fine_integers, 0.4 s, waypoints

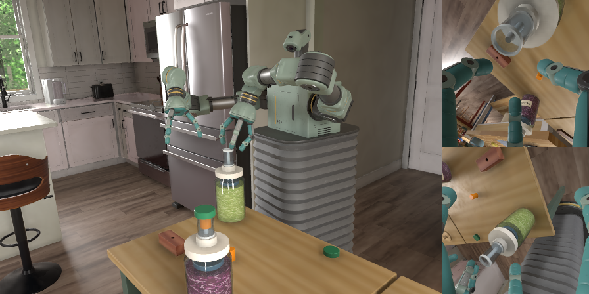R 556 -67 310, 15 43 -89, -67 -61 -41, 142, tips 0 -80 147, 69 40 147, -69 40 147. L 430 124 294, 41 -2 -91, -91 6 -41, 60, tips 0 38 146, 33 -19 146, -33 -19 146. Base. Camera 994 1159 597, -43 -86 -26, -89 46 -5
55563,-6719,30991,-24629,10191,328,14210,0,-8004,14708,6948,4011,14686,-6901,3998,14669,42963,12424,29393,-19310,20556,-4362,5975,0,3758,14635,3304,-1923,14600,-3258,-1919,14632,0,0,0

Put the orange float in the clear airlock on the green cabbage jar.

55537,-6555,31006,-24644,10195,322,14210,0,-7996,14712,6910,3974,14667,-6975,3969,14675,47666,23580,23734,-20468,18453,-5245,4769,0,3062,14632,2809,-1601,14598,-2649,-1576,14631,10,-1,-1
